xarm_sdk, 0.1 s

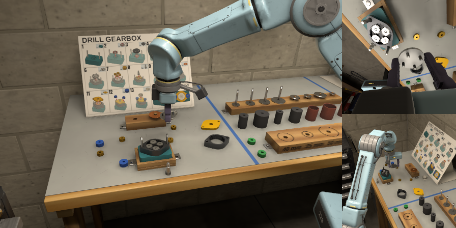R 623 -142 127, 0 0 -100, 16 -99 0, 46. Base. Camera 505 486 506, 15 -85 -50, -98 -18 1
arm.set_servo_cartesian([622.6, -142.3, 126.8, -179.8, 0.2, 9.3])
arm.set_gripper_position(537)
base.move(0.0, 0.0, 0.0)

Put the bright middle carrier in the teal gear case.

arm.set_servo_cartesian([641.4, -95.4, 121.6, -179.9, -0.1, 7.6])
arm.set_gripper_position(421)
